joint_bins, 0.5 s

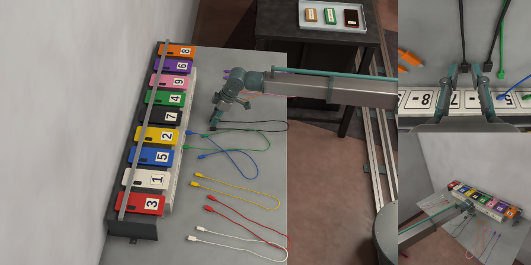R joints 7 85 207 207 5 -66 -13, 993 -99 20, 34 3 -94, -9 100 0, 25. Torso joints 613. Base. Camera 903 1226 1434, 8 -66 -75, -99 -11 0

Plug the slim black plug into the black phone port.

128 128 128 128 128 128 128 0 128 128 128 128
